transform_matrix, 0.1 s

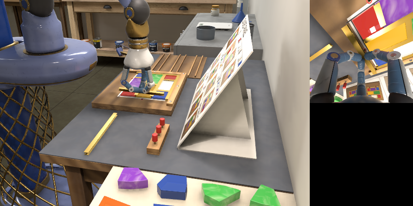R 462 -114 47, -1 0 -100, 86 51 -1, 6, tips 0 -8 132, 14 8 132, -7 4 133. Base. Camera 739 -929 435, -24 86 -45, 97 26 -2
matrix: -0.507 0.862 -0.008 0.462 0.862 0.507 0.001 -0.114 0.005 -0.006 -1.000 0.047; gripper: 0.006; thumb: 0.000 -0.008 0.132; index: 0.014 0.008 0.132; middle: -0.007 0.004 0.133
base: 0.000 0.000 0.000

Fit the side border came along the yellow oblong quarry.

matrix: -0.505 0.863 -0.007 0.462 0.863 0.505 0.002 -0.115 0.005 -0.005 -1.000 0.039; gripper: 0.002; thumb: 0.000 -0.007 0.131; index: 0.013 0.008 0.131; middle: -0.005 0.003 0.131
